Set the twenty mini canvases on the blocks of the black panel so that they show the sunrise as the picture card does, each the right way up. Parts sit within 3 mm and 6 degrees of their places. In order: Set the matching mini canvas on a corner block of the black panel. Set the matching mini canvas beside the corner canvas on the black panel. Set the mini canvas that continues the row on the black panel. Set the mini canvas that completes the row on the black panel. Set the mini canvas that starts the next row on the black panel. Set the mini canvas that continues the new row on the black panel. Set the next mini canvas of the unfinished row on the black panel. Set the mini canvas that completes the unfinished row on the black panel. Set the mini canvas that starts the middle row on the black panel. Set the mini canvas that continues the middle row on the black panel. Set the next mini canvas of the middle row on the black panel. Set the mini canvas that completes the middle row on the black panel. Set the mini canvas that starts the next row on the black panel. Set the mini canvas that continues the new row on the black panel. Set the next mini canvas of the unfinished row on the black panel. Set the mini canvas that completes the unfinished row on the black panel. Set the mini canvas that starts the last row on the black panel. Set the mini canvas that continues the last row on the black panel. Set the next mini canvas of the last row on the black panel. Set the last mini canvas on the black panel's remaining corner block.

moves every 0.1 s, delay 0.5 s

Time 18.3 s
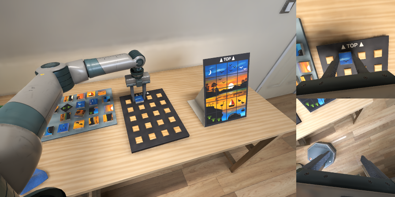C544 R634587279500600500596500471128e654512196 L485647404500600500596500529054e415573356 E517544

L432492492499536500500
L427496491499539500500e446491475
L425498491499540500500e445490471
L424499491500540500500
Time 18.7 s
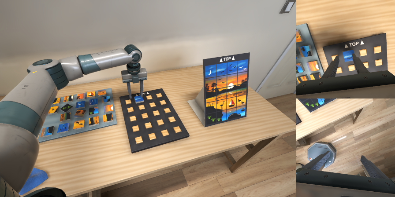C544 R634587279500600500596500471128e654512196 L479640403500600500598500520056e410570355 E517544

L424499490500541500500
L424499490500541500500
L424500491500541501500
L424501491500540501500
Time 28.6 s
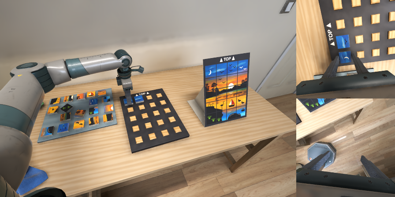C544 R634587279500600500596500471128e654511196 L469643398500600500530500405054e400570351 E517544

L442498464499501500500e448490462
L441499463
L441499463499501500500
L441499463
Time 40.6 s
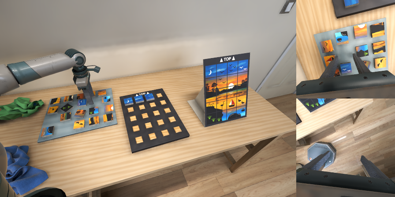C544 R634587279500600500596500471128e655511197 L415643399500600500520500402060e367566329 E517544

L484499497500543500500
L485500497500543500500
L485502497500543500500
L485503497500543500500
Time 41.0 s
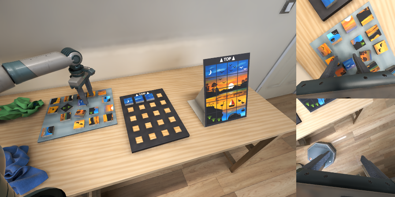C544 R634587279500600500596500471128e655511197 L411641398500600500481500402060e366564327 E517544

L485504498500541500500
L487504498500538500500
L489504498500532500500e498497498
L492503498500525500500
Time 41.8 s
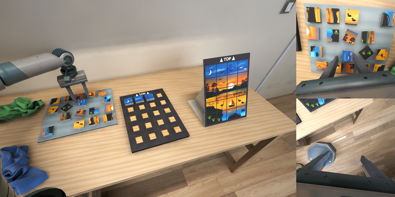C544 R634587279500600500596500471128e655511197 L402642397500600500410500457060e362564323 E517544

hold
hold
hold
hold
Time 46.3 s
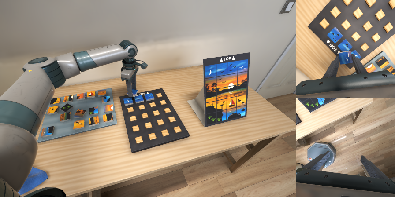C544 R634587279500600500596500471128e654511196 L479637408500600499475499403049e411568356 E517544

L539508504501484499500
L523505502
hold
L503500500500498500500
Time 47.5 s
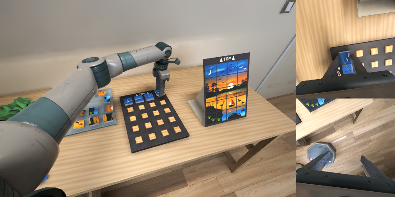C544 R634587279500600500596500471128e654511196 L517641413500600500528500404049e449570360 E517544

L498499499
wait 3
L499505499500499500500
L499511500500498500500
L499514500
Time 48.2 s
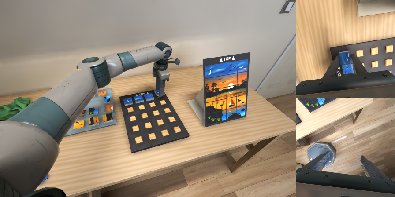C544 R634587279500600500596500471128e654511196 L517641413500600500528500404049e449570360 E517544

L499513500
L499510500
L499507499
L499504499
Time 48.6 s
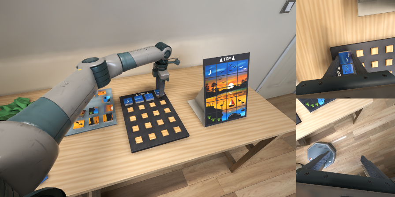C544 R634587279500600500596500471128e654511196 L516642413500600500529500404049e449570360 E517544

L499502499500500500510
L499501499500500500505
L499499499
L499493499
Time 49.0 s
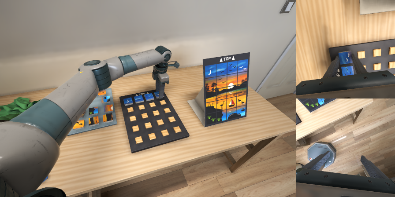C544 R634587279500600500596500471128e654511196 L516646413500600500530500405049e450573360 E517544

L498485499
L493479498500502500500
L486476495500506500500
L472478491500513500500e467489502
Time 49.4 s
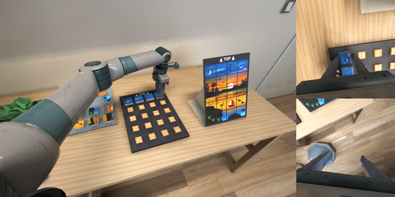C544 R634587279500600500596500471128e654511196 L516647413500600500530500405054e450574359 E517544

L459481486500520500503e452489501
L446487482500526500500
L438492479499530499500
L433495478499533500500
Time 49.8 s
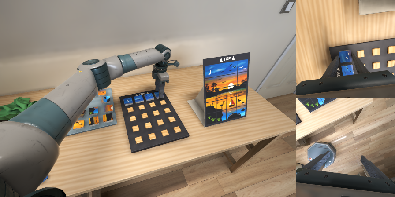C544 R634587279500600500596500471128e654511196 L516643413500600500529500404054e449572360 E517544

L431498477499534500500
L430499476499534500500
L430500476499534500500
L430500476499534500500e435494475
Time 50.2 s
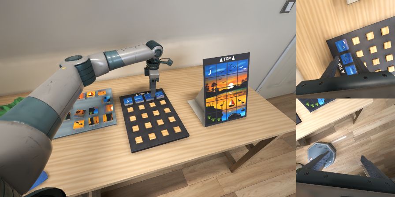C544 R634587279499600500596501471128e654511196 L503638408499600501507501400057e435569360 E517544

L430499477499535500500
L430499477499534500500
L430499476499534500500
L430500476500534500500
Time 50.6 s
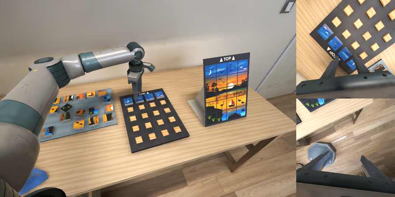C544 R634587279499600500596501471128e654512196 L481637401500600501470501405057e412568356 E517544

L430499476500534500500
L430499477500534500500
L431499477499534501500
L431501477499534501500
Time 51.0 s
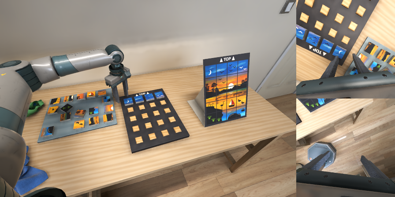C544 R634587279499600500596500471128e655512197 L459637394500600500437500423057e391567347 E517544

L432503477499534500500
L435508478500533500500
L441512480500530500500
L452514484500524500500
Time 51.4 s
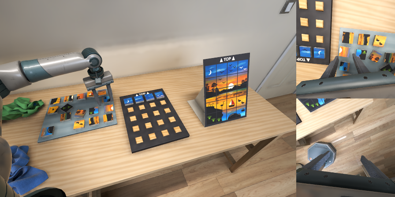C544 R634587279500600500596500471128e655512197 L437637387500600501412501452057e373565334 E517544

L463513487500518500500
L477509492500511500500
hold
hold
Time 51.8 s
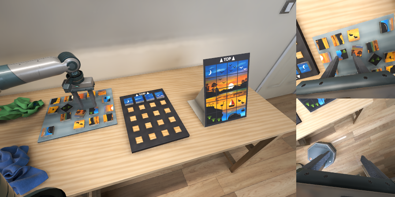C544 R634587279500600500596500471128e655512197 L416639380500600500401500487057e359562320 E517544

L499499499500501501500
hold
L500499499
L501503499
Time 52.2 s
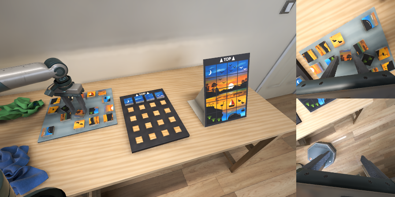C544 R635587279500600500596500471128e655511197 L404643377501600500400501507057e353561311 E517544

L502509498
L502513498
L501514499
L501512499
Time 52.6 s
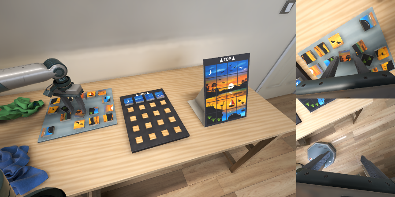C544 R635587279500600500596500471128e655511197 L404643376500600500400500508057e352561310 E517544

L500508499
L500505499
hold
L500500499500500500488
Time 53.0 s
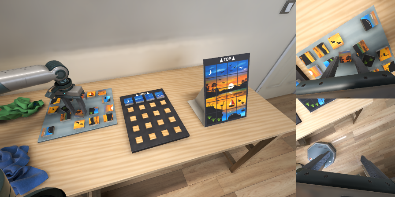C544 R634587279500600500596500471128e655511197 L404646376500600500400500508057e353561311 E517544

hold
hold
L500499500500500500494
L500495500500500500493
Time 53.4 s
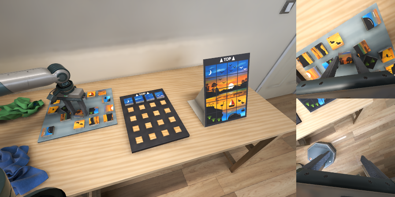C544 R634587279500600500596500471128e655511197 L404649376500600500400500508057e353562311 E517544

L500489499501500500504
L500484499501499500500
L501483499500498500500
L505483500500493500500e501494503
L510483500500486500500
L516482501500478500500
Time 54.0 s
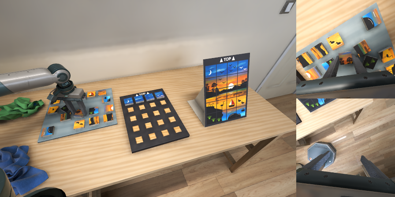C544 R634587279500600500596500471128e655511197 L404649376500600500400500508049e353562311 E517544

L521483501500470500500
L526486501500463500500
L528489502500459500500
L531492502500457500500
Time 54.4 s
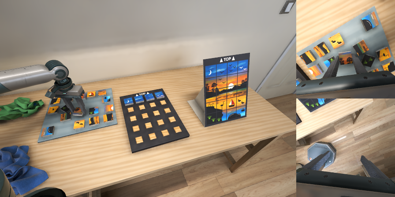C544 R634587279500600500596500471128e655511197 L405644376500600500400500506049e353561311 E517544

L531495502500455500500
L532497502500455500500
L531498502500454499500e516502520
L531498502500454499500
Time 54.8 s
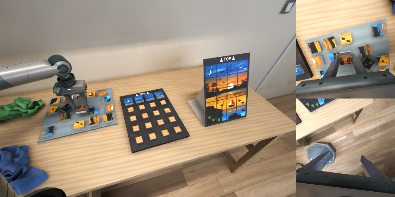C544 R634587279500600500596500471128e655511197 L411639377500600500403500476049e355560314 E517544

L531499502500454500500
L531499502500454500500
L532499502500454500500
L532499502500454500500
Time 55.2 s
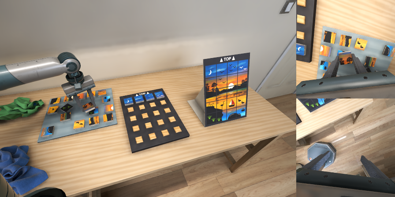C544 R634587279500600500596500471128e655511197 L421637378499600500426500433049e359562320 E517544

L532499502500454500500
L532499502500454500500
L531499502500454500500
L531499502500454500500e523505519
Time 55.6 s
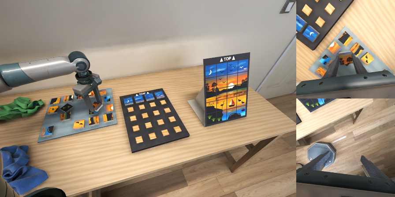C544 R634586279500600500596500471128e655511197 L431637379500600500468500405049e364563326 E517544

L531500502500454500500e524504519
L531500502500454500500e524505518
L531501502501454500500e524507517
L531501502501455500500e525507517
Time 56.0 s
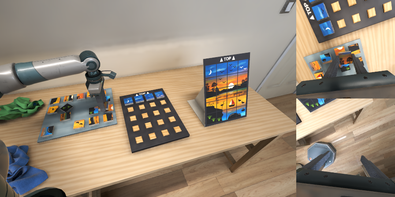C544 R634586279500600500596500471128e655511197 L441637380500600500518500402049e371565332 E517544

L531503502501455499500e525507516
L531504502500455499500
L531505502500455499500
L530505502500456499500
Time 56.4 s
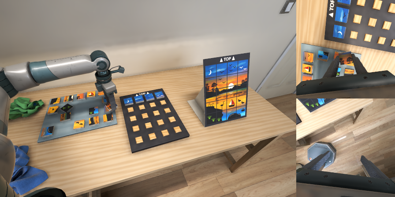C544 R634587279500600500596500471128e655511197 L451637381500600499564500423049e378567338 E517544

L529506502500458500500
L525505502500463500500
L520505501500471500500
L513503500501480500500
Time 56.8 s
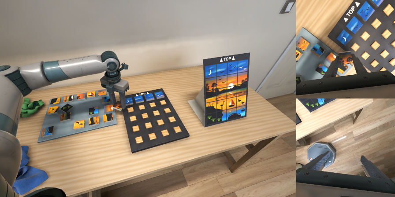C544 R634587279500600500596500471128e655511197 L461638382500600500593500464049e385569343 E517544

hold
L503500499501495500500
L501499499500498500500
hold
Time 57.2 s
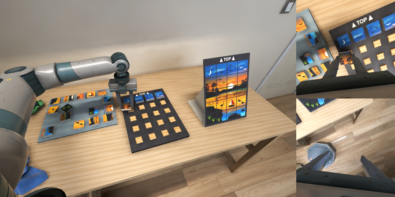C544 R634587279500600500596500471128e655511197 L471640382500600499599500510049e393572347 E517544

L499499500
L499500500
L499505500
L500511500500499500500
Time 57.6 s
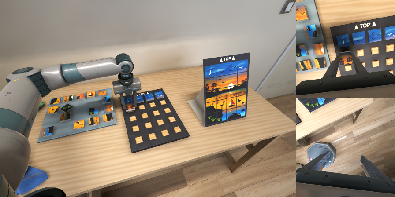C544 R634587279500600500596500471128e655511197 L474641382500600500596500528049e396574348 E517544

L500514500
L500513500
L499510500
L499508500
